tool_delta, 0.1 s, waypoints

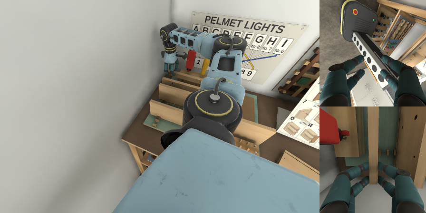R 73 456 650, 13 99 4, -42 9 -90, 10, tips 19 -12 129, 19 15 131, -19 15 130, -19 -12 130. L -199 537 -314, 55 71 44, 1 -53 84, 37, tips 19 27 131, 19 -26 131, -19 -27 131, -19 26 131. Base. Head -62 50. Camera 577, 0 77 64, 100 0 0

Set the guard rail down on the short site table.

R499501499500501500490t500535474i500450450m500451451r500547453 L500499500500501501501t500500499i500500500m500501500r500499500 B500500500
